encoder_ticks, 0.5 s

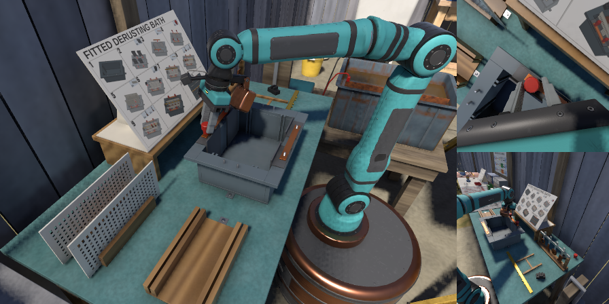R joints -38 -9 102 5 73 160, 492 353 158, 15 21 -97, 84 -55 1, 37. Base. Camera 84 911 639, 39 -65 -65, -86 -52 0
1621,1945,3203,2100,2882,3867,37,0,0,2048

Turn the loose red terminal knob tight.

1615,1999,3146,2088,3026,3301,37,0,0,2048
